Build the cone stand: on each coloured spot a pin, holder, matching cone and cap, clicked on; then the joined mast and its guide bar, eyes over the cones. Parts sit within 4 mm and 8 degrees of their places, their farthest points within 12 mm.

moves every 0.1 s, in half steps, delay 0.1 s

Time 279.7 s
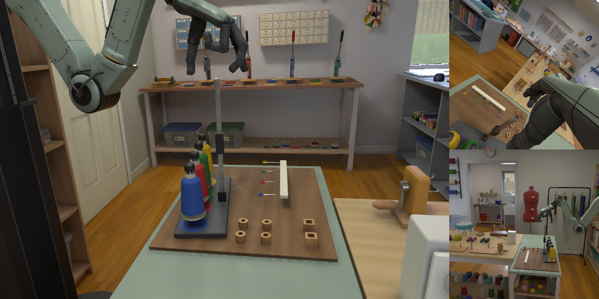C518 R495511443502600500599498486102t519493649i530622650m508606650r486548575e417524459

Rt500495499m500515500
Ri500503499
Rt500499500i500501500m500507500
hold
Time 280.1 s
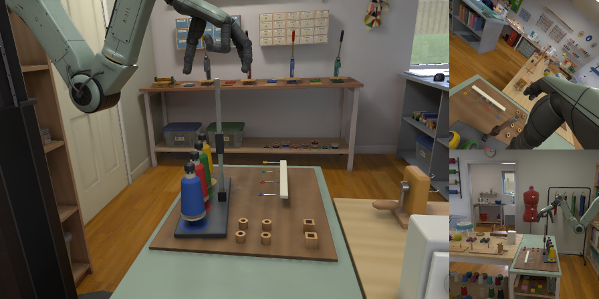C518 R495511443502600500599498486115t519487647i531626649m508625650r486548580e417524459

hold
R512512506t500506501i500496501m500499499
R525528512499500498500t500509501i500492501m500495500
R541548521499500496500t500511501i500490501m500492500
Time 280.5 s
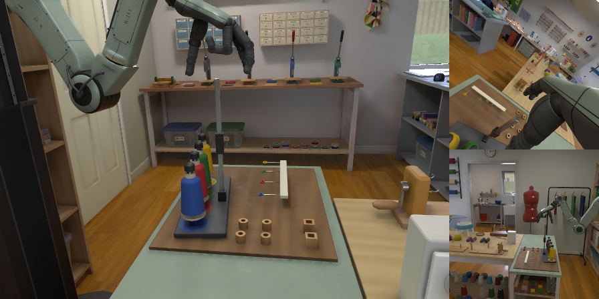C518 R497513444502600500599498486115t520490648i531623650m508625650r486548580e417525460

R554564529498502494500t500511500i500489500m500490500
R563572532498502494500t500511500i500490500m500489500
R567576534500502493500t500511500i500490500m500489500
R567578534499502491500t500511500i500490500m500489500
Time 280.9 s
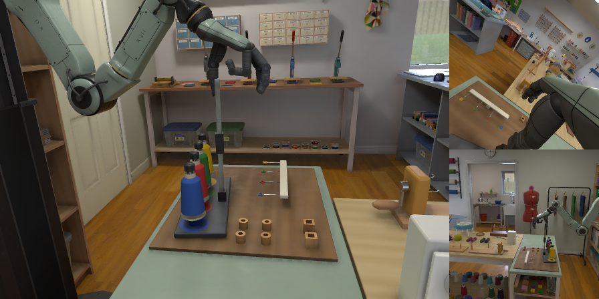C518 R509527451505600499599495485088t520504649i531609650m508613650r486548580e413527465

R567578534499500491500t500511500i500489500m500489500
R567578534499500491500t500511500i500489500m500489500
R566578532499502491500t500510500i500489500m500489500
R564580534499502491500t500509500i500489500m500489500
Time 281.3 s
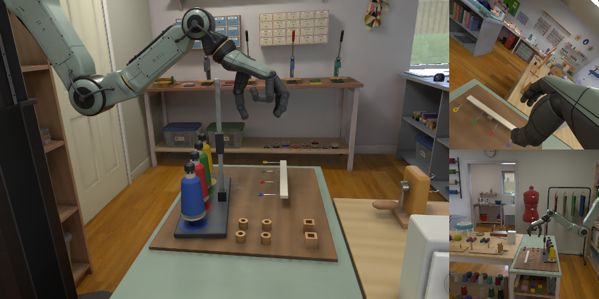C518 R524544458509600499598490484061t520518649i531596650m508599650r486548580e412528469

R560582531497502492500t500508500i500489500m500489500
R550590526498500494500t500509500i500494500m500489500
R541596521500500493500t500502500i500495500m500495500
R529594514t500503500m500495500
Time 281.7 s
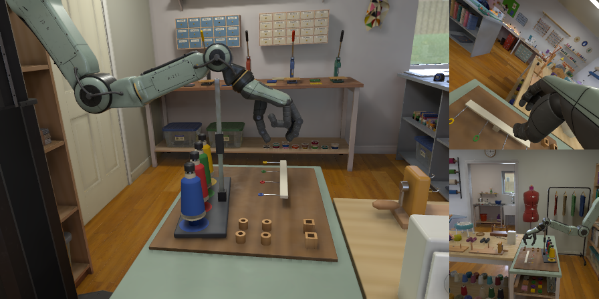C518 R536563465513599498598487484038t520528649i531585650m508585650r486548580e414527472

R518584509i500497500m500499500
R511564505t500508498i499495499m500495499r500501498
R504546502t500502500i500499500m500499500r500501500
R500526500i500501500
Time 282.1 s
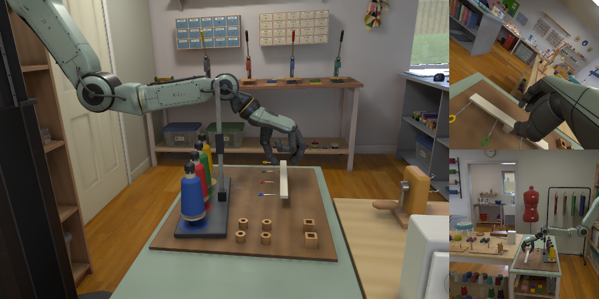C518 R540580466514599498598485483030t520532648i530580650m508582649r486549579e415527473

R500512500r500500501
R500504500
R500502500499500498500
hold
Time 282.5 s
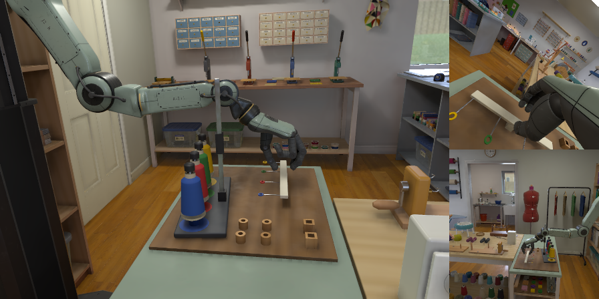C518 R540583467515599498597485483032t520530649i531582650m508582650r486549580e415527473

hold
R500512500
R501526497
R501534497
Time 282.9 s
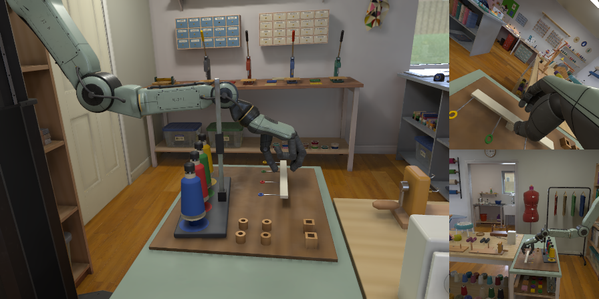C518 R540585467515599497597484484032t520530649i531582650m508582650r486549580e415527473

R500534500
R500524500
R500512500
hold
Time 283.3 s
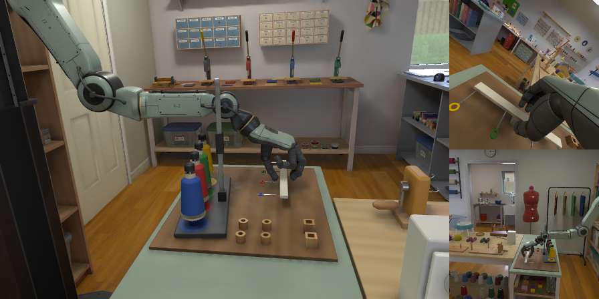C518 R540591466516599497597484484032t520530649i531582650m508582650r486549580e416527473

R498502501
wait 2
Rt500503500i500498500m500498500
Rt500506500i500495500m500495500
Ri500495500
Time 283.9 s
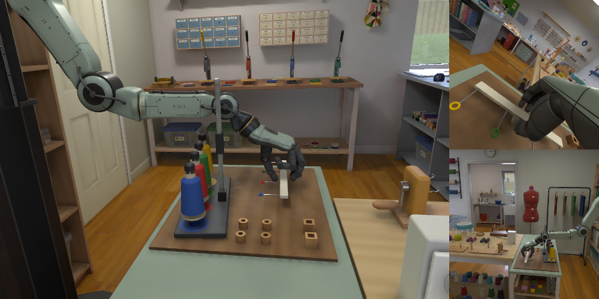C518 R540591466516599497597484484032t520531649i531582650m508582650r486549580e416527473

Rt500505500i500495500m500495500
Rt500504500i500495500m500495500
Rt500505500i500495500m500495500
Rt500499500i500494500m500495500
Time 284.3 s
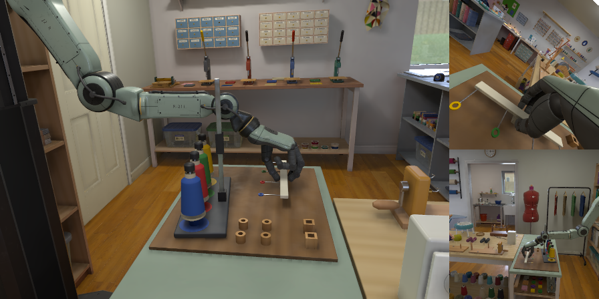C518 R540591466515599497597484484020t520537649i531575650m508575650r486549580e416527473

Rt500503499i500498499m500499499
Rt500508497i499498498m500498498r500500498
Rt501512497i499498499m500498498r500500496
Ri499497499
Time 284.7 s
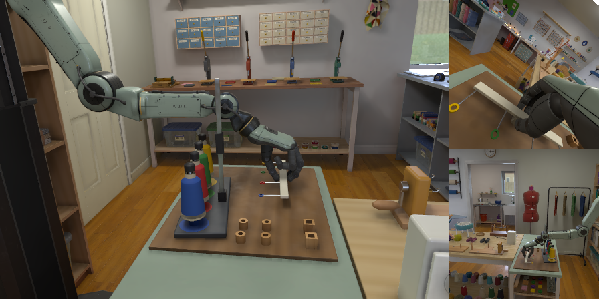C518 R540591466515599497597484483018t520537649i531573650m508574650r486549579e416527473

Rt501509498m500496499r500500497
Ri500495499r500500497
Rr500500497
Rr500501497
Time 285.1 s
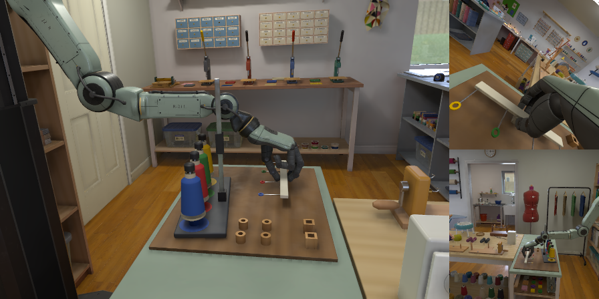C518 R540591466515599497597484484017t520538649i531574650m508574650r486549575e416527473

R500496500r500501497
R500480500
R500460500r500501497
R500432500
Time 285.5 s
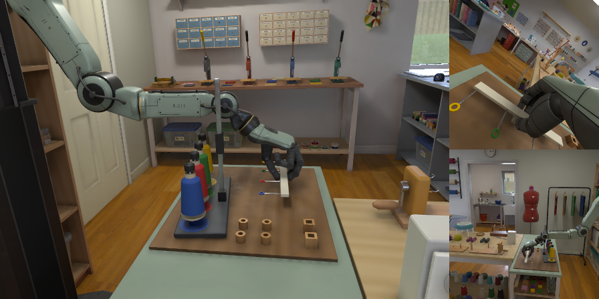C518 R540589466516599497597484483017t520538649i531574650m508574650r486550571e415527473

R502410499
R502396499r500501498
R500390500
R500388500
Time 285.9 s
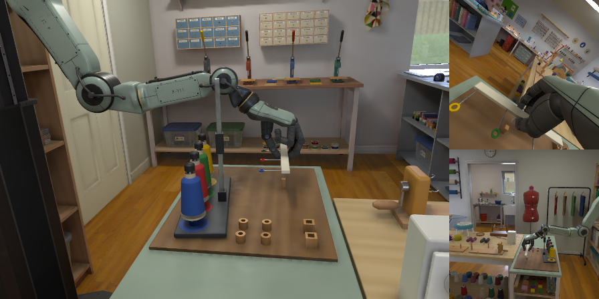C518 R540571466516599497597484483017t520538649i531574650m508574650r486551569e415527473

R499388498
R492390496
R484392491
R471394486501498502500
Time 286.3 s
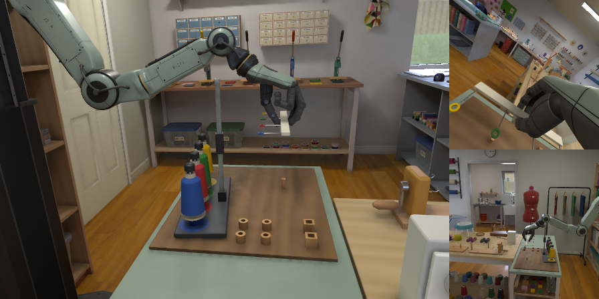C518 R539547466516599497597484483017t520538649i531574650m508574650r486552567e419525473

R458400481501496502500
R445408472501496502500
R433418466499494503500
R426426463499492503500
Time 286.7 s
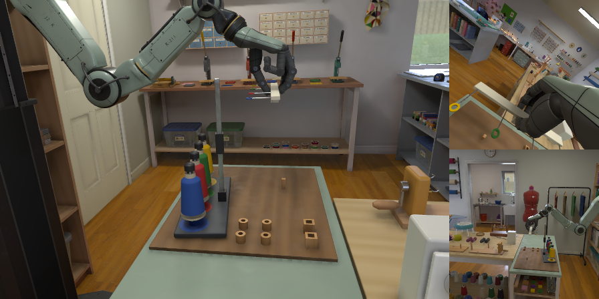C518 R530525462516599498598484485017t520538649i531574650m508574650r486552567e421523470

R421432462501494502500
R418434459501494502500
R420438461499492503500
R423442463499492503500
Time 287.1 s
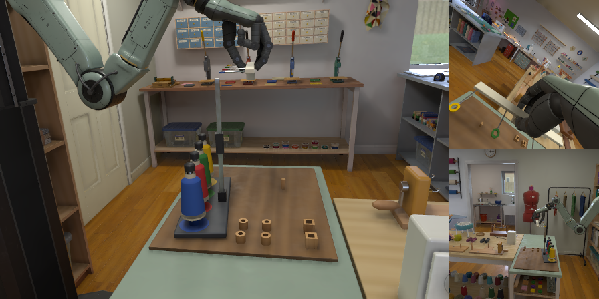C518 R514510453517599499598483490017t520538649i531574650m508574650r486552567e420524464

R430452465
R450482474501496502500
R471510486
R487518495
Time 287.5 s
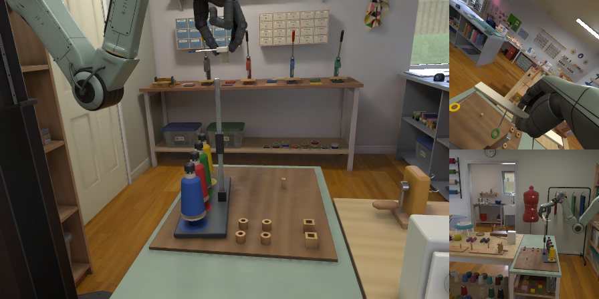C518 R499500446517599499598483495017t520538649i531574650m508574650r486552567e419523458

R496512498499500503500
hold
R502502499
hold
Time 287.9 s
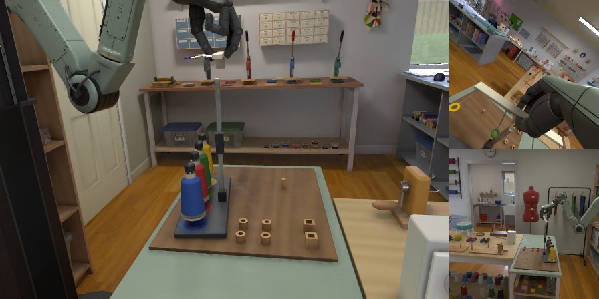C518 R498503445516599499599484495017t520538649i531574650m508574650r486552567e416524458

R500500500t502509498i499496498
hold
hold
hold
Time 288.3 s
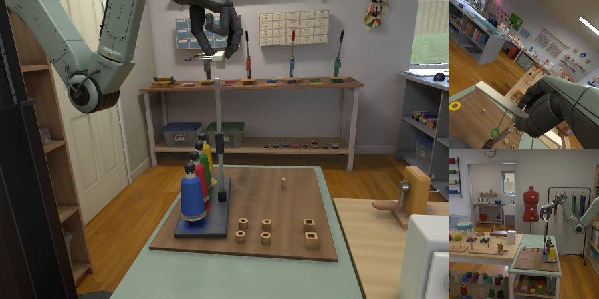C518 R498503445515599499599485495017t520538649i531574650m508574650r486552567e417524458

hold
hold
R493508497498500501500
R487514495498500504500
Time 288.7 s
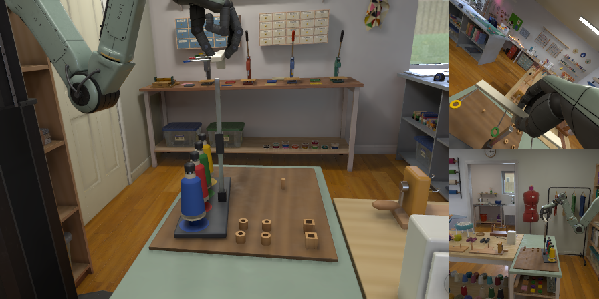C518 R498504445515599499599485495017t520538649i531574650m508574650r486552567e417524458

R488518496498500504500
R493518497497500502500
R497516499
R500510500
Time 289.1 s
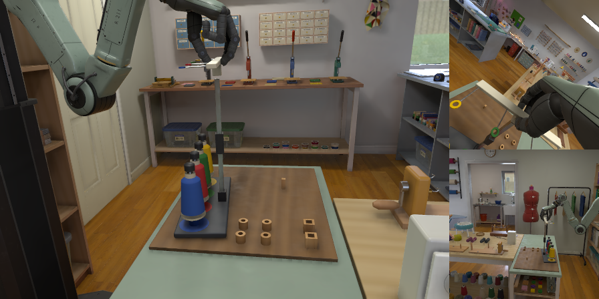C518 R495508444513599497599487496017t520538649i531574650m508574650r486552567e414526459

R500508500
R500510500
R499508498
R500506500
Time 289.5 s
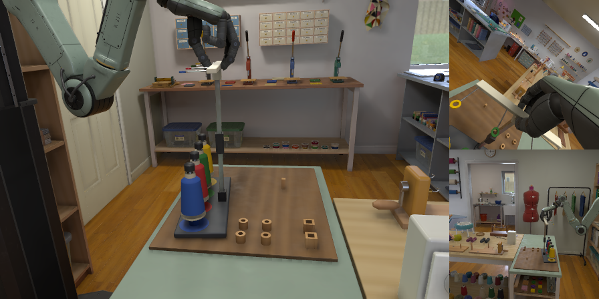C518 R495510444513599497599487496017t520538649i531574650m508574650r486552567e412527460

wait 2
R500502500
hold
Rt501511497i499494499m500495498
Rt502520494i498490498m499491496r500499501
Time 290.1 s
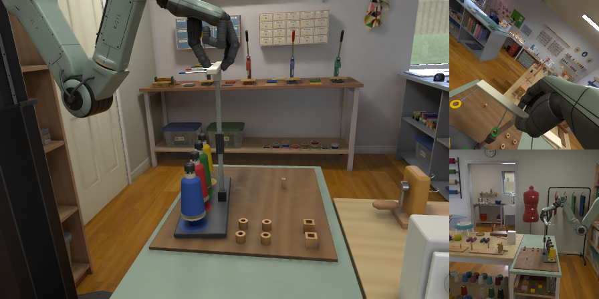C518 R495510444513599497599487496017t520538649i531574650m508574650r486552567e411527460

R500504500t503527490i498487496m499487494r500500501
R500506500i498487495
Rt503528490i498486495m499487495r500501500
R500506500r500500499
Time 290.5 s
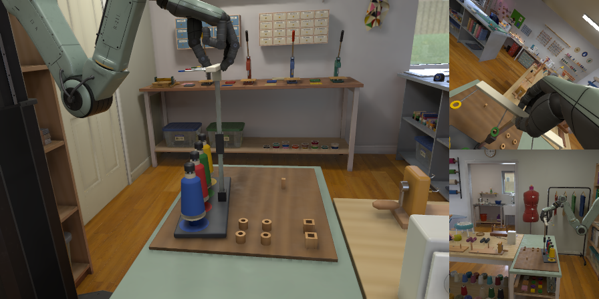C518 R495510444513599497599487496015t520539648i531573650m508573649r486551568e411527460

R500510500
R500516500
R498522501
R498526501
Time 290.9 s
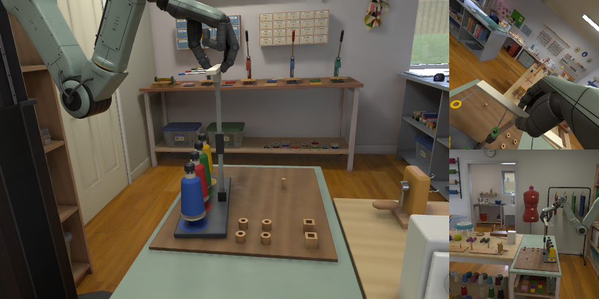C518 R495512444513599497599486496015t520539649i531573650m508573649r486551567e410528460

R499528503
R499526503
R500520500
hold
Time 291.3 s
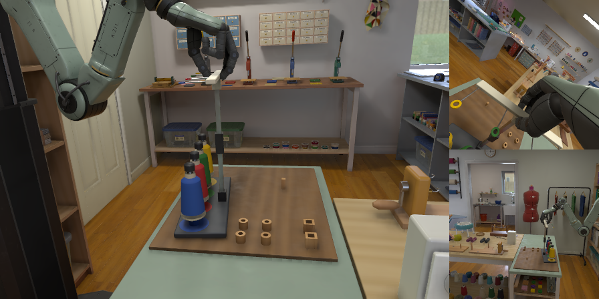C518 R495516445514599497599486496015t520539649i531573650m507573649r486551567e406530462

hold
hold
R503508501t502521493i498489497m500490496
R503502501t500507498i499496499m500497499
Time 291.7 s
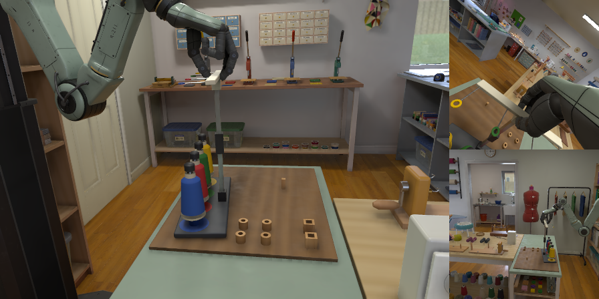C518 R495516445514599497599486496015t520539649i531573650m507573649r486551567e406530462

R502502499t500499500i500501500m500501500
hold
Ri500501500m500501500
Rt500499500i500501500m500501500
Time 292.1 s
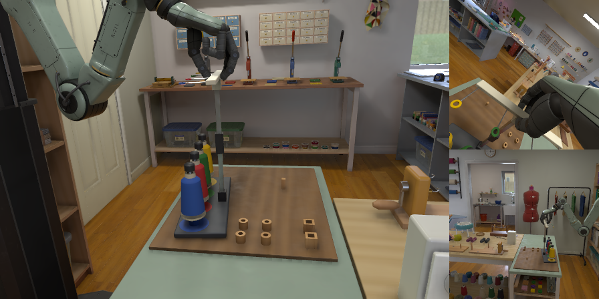C518 R495516445513599497599487496018t520537649i530575650m508575650r486551567e407530462

Rt500497500i500503500m500503500
R500500500t500493500i500507500m500507500r500499503
R500488500t500490500i500510500m500510500r500497507
R500472500t500489500i500511500m500511500r500497508
